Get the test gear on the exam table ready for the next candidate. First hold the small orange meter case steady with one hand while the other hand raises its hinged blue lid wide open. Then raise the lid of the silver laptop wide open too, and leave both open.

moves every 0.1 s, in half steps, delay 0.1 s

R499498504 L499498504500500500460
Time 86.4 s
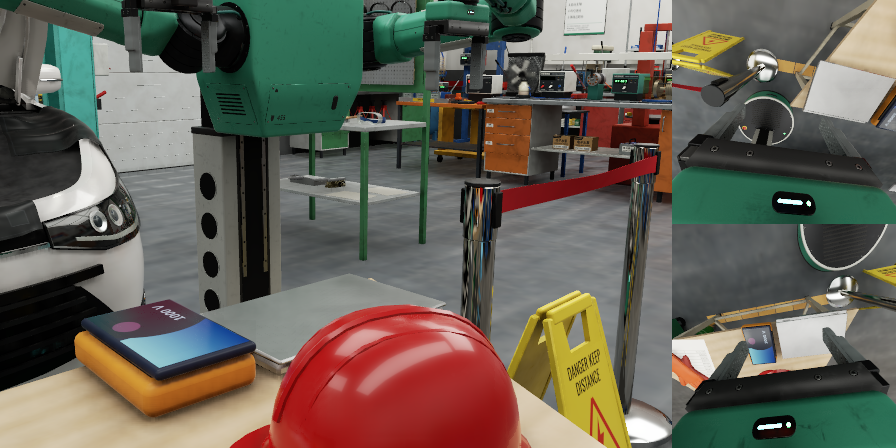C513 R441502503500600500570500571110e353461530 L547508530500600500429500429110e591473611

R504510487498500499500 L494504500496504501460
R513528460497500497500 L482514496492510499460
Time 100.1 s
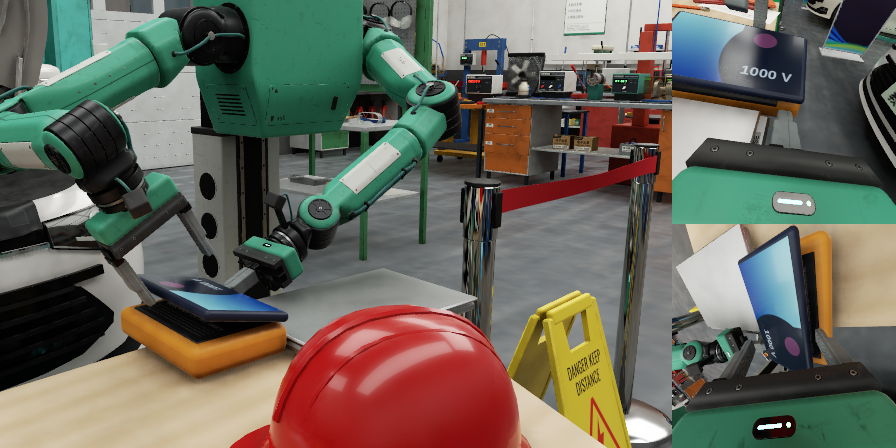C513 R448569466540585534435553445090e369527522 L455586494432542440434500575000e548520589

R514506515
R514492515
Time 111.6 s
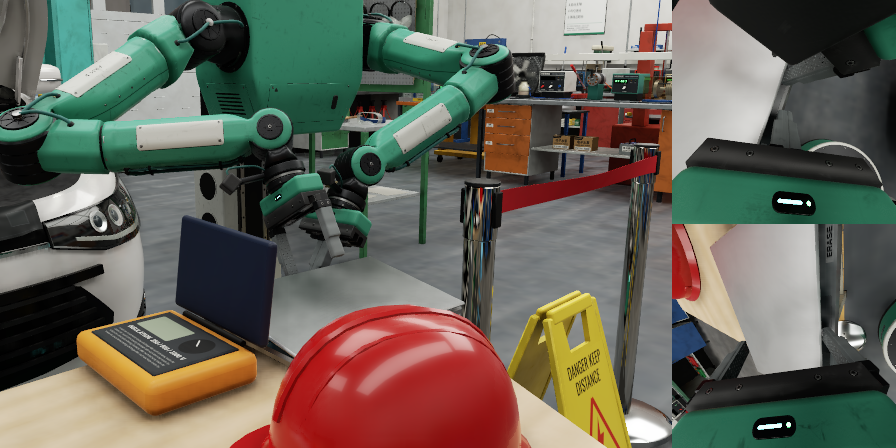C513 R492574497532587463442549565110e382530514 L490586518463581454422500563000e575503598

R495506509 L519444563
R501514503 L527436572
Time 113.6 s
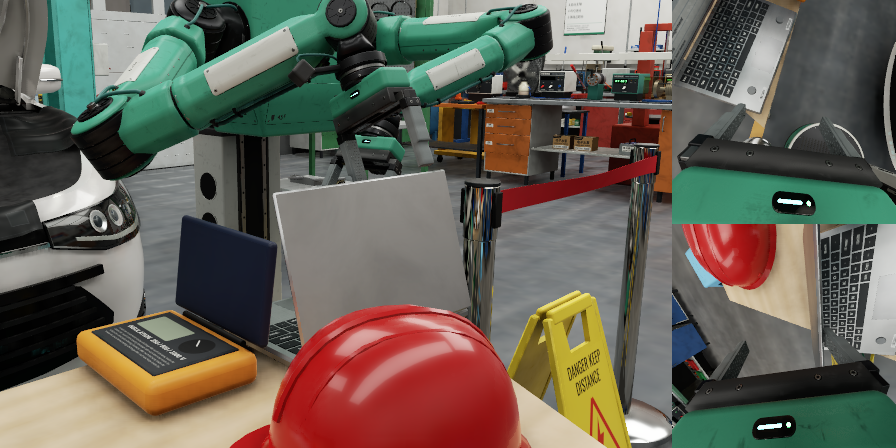C513 R520535466527591469440541569110e421525498 L505559544463581454422500562110e598482617

R552498446
R552504446
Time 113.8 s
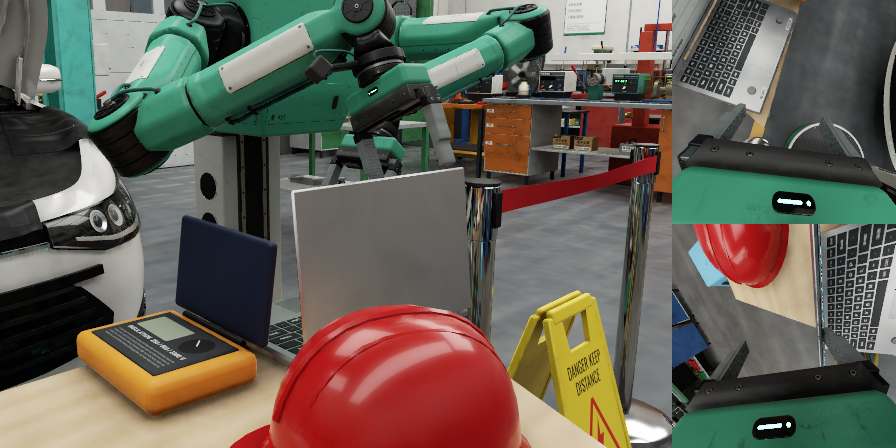C513 R525535459527591469440541569110e427524497 L505559544463581454422500562110e598482617

R549510447
R549516449
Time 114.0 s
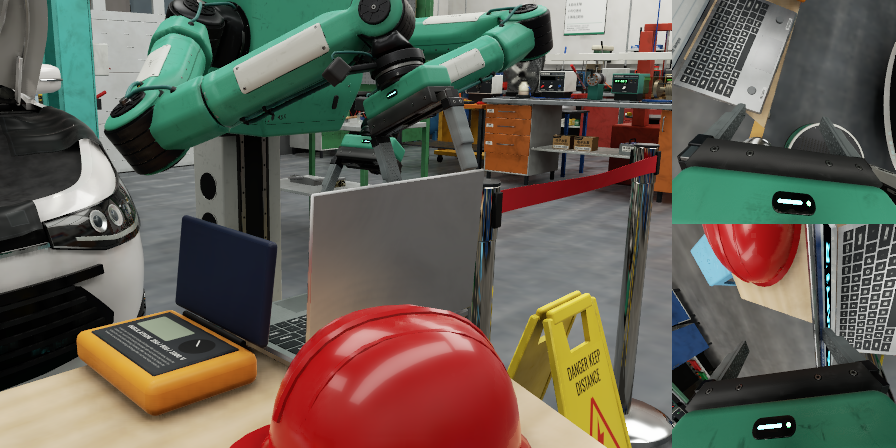C513 R529535455527591469440541569110e433523497 L505559544463581454422500562110e598482617

R546524450
R545530454
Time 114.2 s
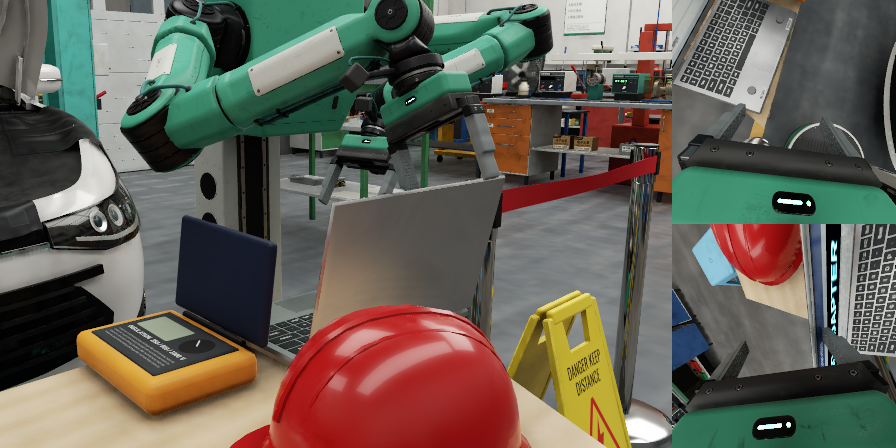C513 R536538448527591469440541569110e439522497 L505559544463581454422500562110e598482617

R539530460
R529526470
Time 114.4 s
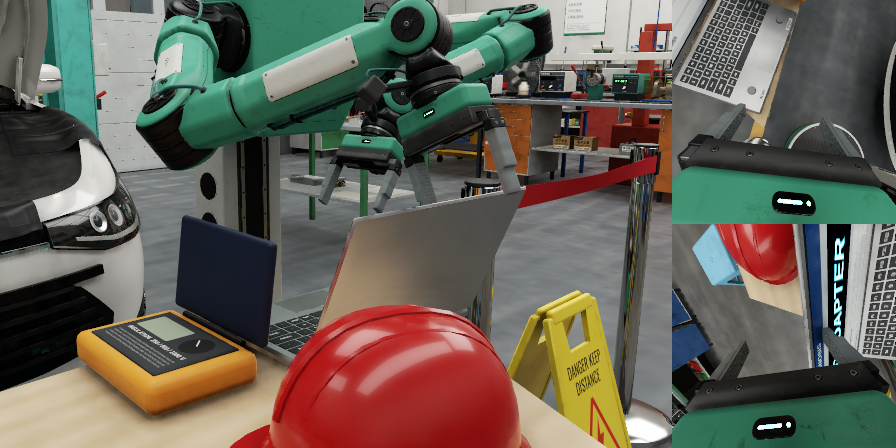C513 R540541442527591469440541569110e444521497 L505559544463581454422500562110e598482617

R516514484
hold
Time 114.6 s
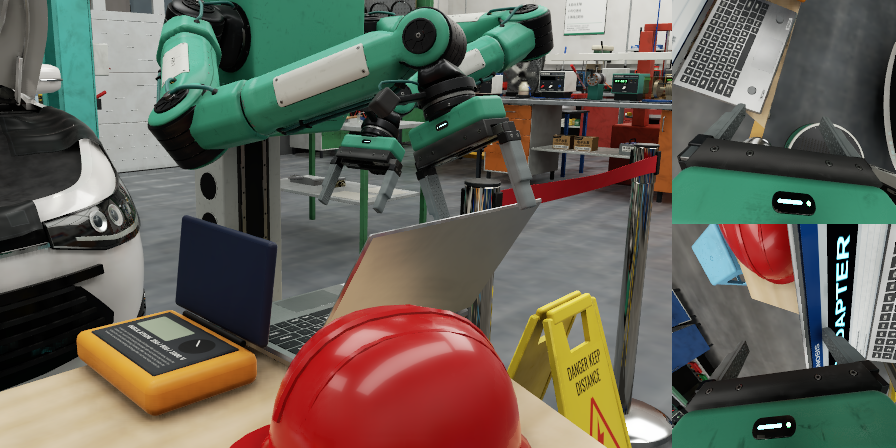C513 R543544439527591469440541569110e448521498 L506559543463581454422500562110e598482617

hold
hold
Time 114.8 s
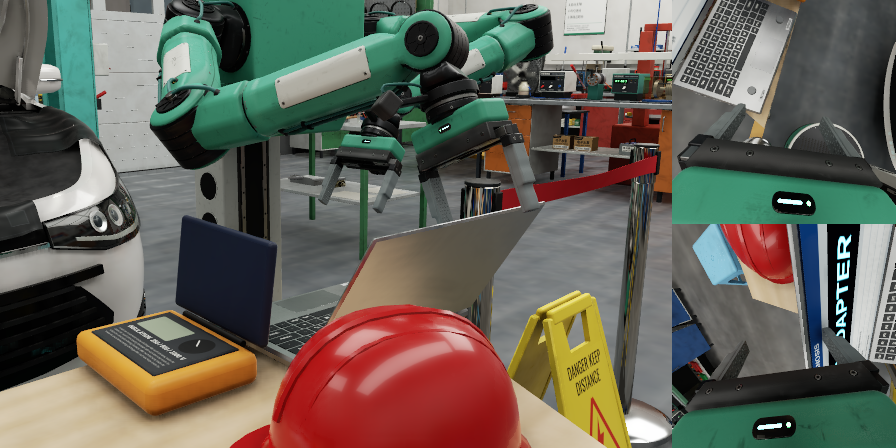C513 R543544439527591469440542568110e449521498 L505559544463581454422500562110e598482617

R486478516
R472460533
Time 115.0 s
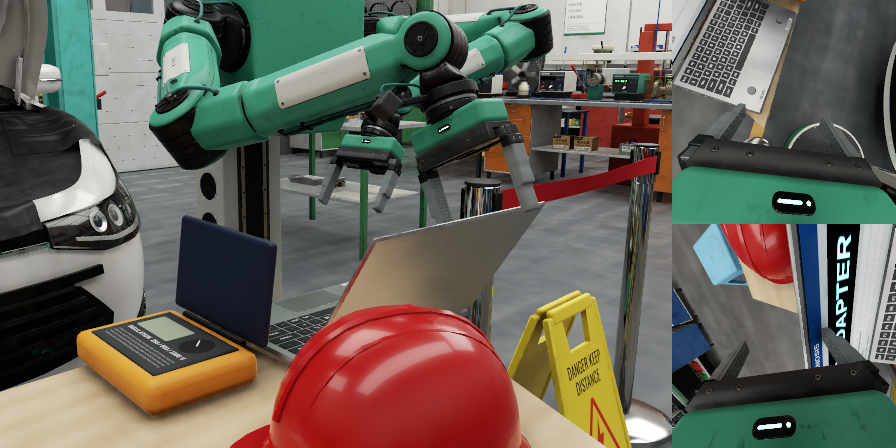C513 R543544439528591468440542568110e448521498 L505559544463581454422500562110e598482617

R460450546
R452450556
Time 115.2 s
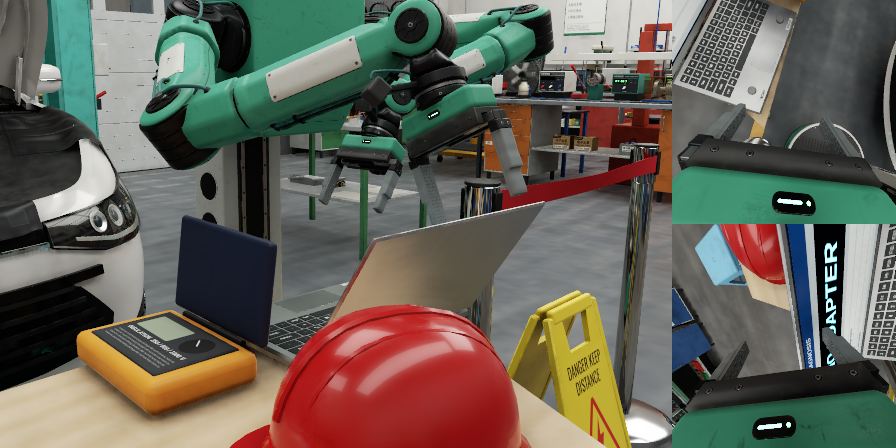C513 R541541442528591468440542568110e445521497 L506559543463581454422500562110e598482617

R448452563
R447458565
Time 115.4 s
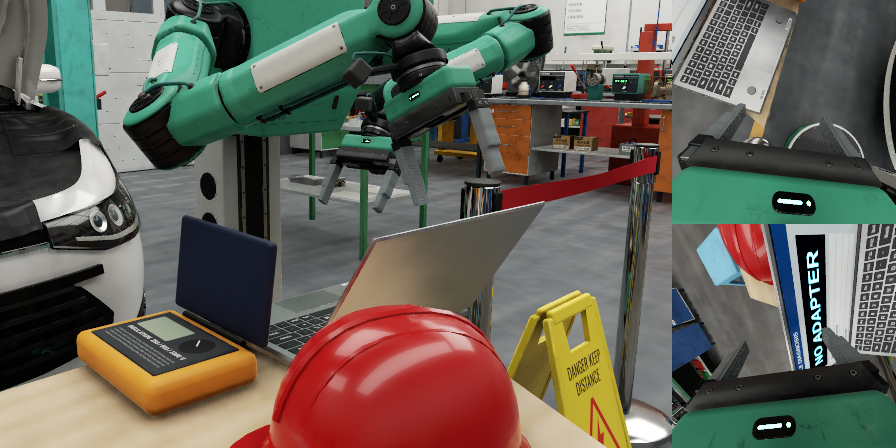C513 R534534449528590468441543568110e440521496 L505559544463581454422500562110e598482617

R450464561
R455468553
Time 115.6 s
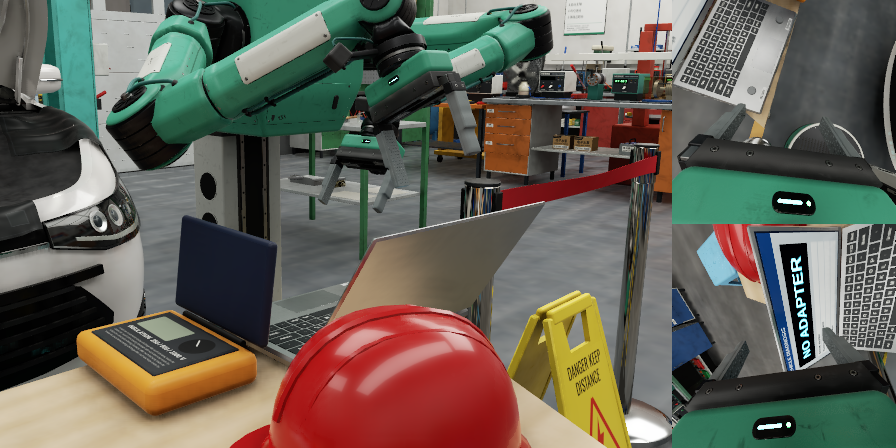C513 R529530456528590468441543568110e434521496 L505559544463581454422500562110e598482617

R465474543
R475480532
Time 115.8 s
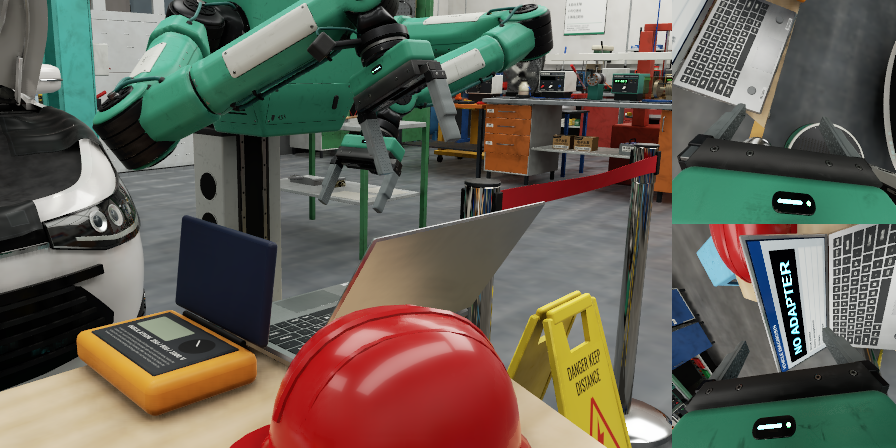C513 R525528459528590468441543568110e429521496 L505559544463581454422500562110e598482617

R487488519
hold
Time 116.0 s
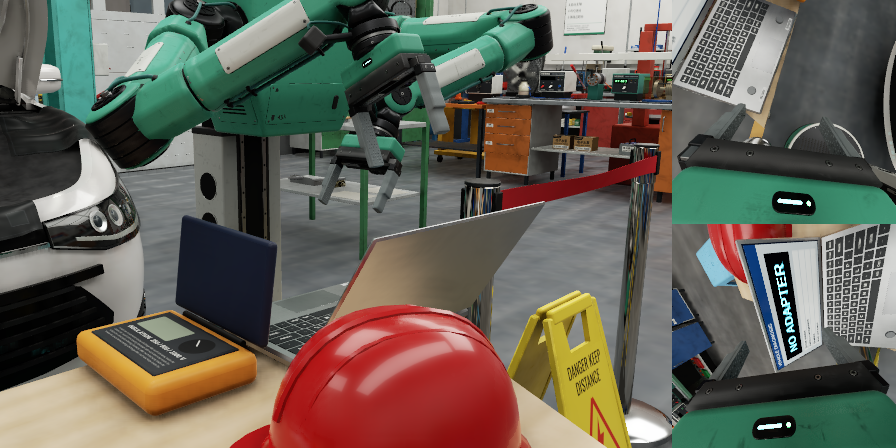C513 R522526463528590468441543568110e427521496 L505559544463581454422500562110e598482617

hold
hold
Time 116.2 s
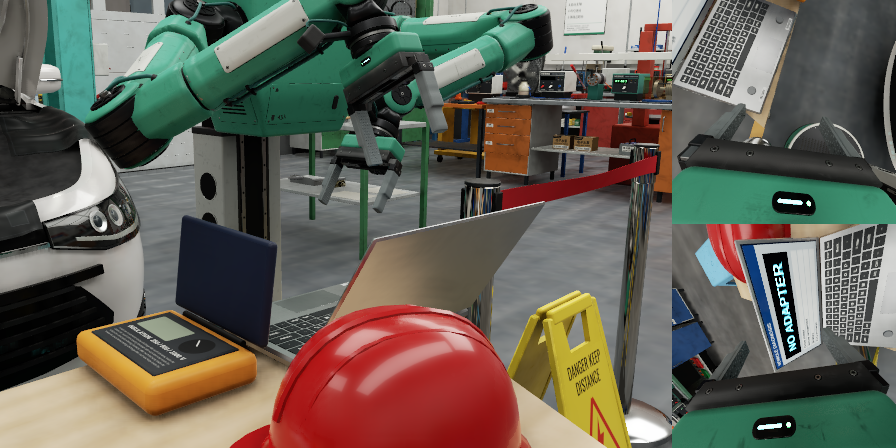C513 R522526463528591468440542568110e427521496 L505559544463581454422500562110e598482617

R499498504
hold
hold
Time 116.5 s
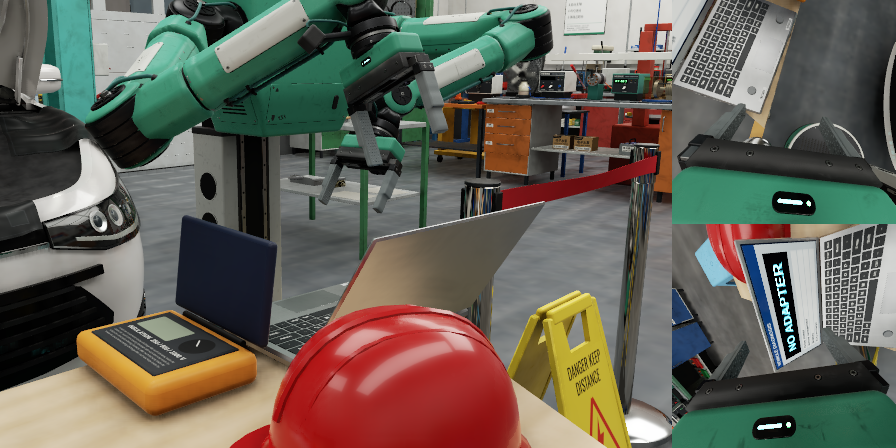C513 R522526463528591468440542568110e427521496 L505559543463581454422500562110e598482617

hold
hold
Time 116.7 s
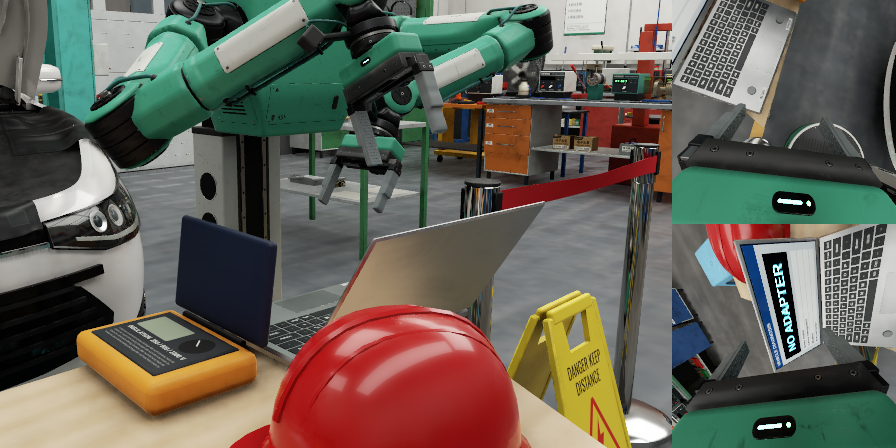C513 R522526463528591468440542568110e427521496 L505559544463581454422500562110e598482617

hold
hold
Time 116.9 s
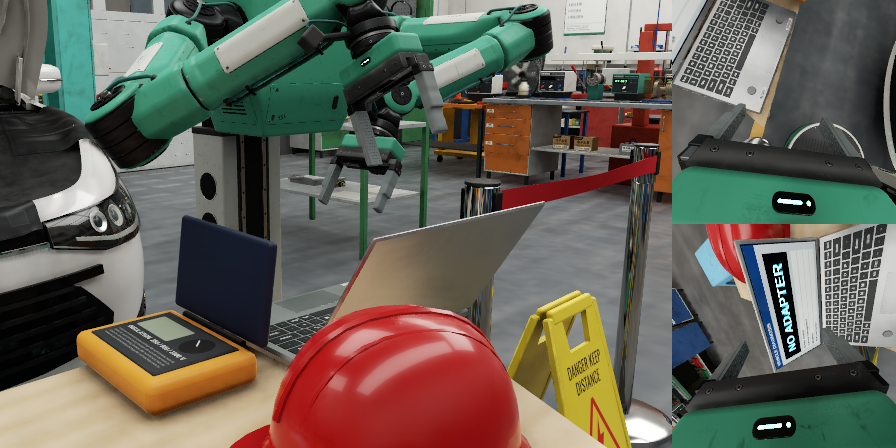C513 R522526463528591468440542568110e427521496 L505559544463581454422500562110e598482617

hold
hold
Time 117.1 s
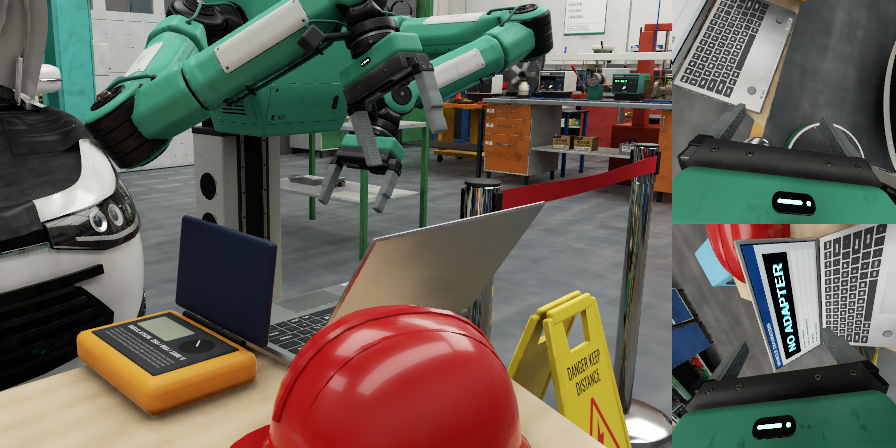C513 R522526463528591468440542568110e427521496 L505559544463581454422500562110e598482617

hold
hold
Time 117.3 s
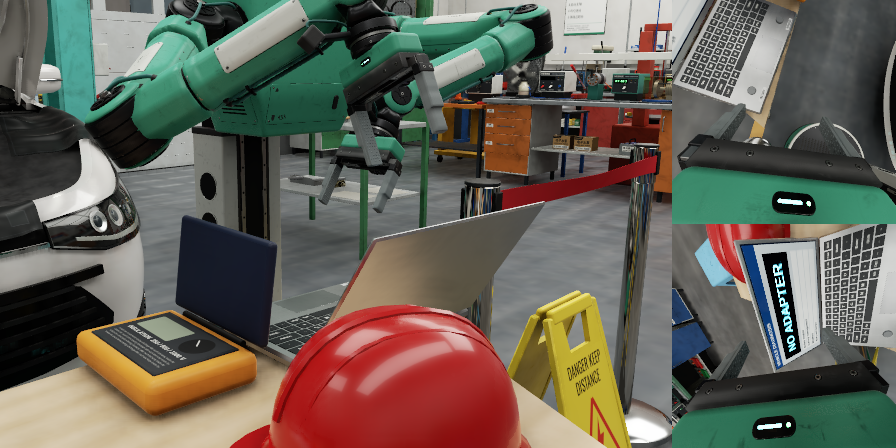C513 R522526463528591468440542568110e427521496 L505559544463581454422500562110e598482617

done
